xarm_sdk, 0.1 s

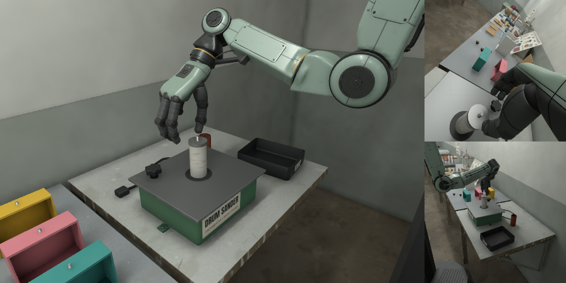R 356 330 125, 1 1 -100, -40 92 1, 57, tips 19 18 149, 31 94 150, 8 94 150, -13 48 79. Base. Camera -268 475 404, 85 -29 -43, -32 -95 0
arm.set_servo_cartesian([356.2, 330.3, 124.7, 179.4, 0.6, -156.6])
arm.set_gripper_position(417)
arm.move_thumb(18.8, 18.3, 148.6)
arm.move_index(30.6, 93.7, 149.8)
arm.move_middle(8.0, 94.1, 150.1)
arm.move_ring(-13.3, 48.2, 79.5)
base.move(0.0, 0.0, 0.0)

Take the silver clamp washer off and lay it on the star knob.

arm.set_servo_cartesian([351.3, 308.5, 117.5, 179.8, 0.0, -156.5])
arm.set_gripper_position(411)
arm.move_thumb(19.9, 19.9, 148.6)
arm.move_index(30.6, 94.0, 149.9)
arm.move_middle(8.0, 94.2, 150.1)
arm.move_ring(-13.4, 48.2, 79.6)
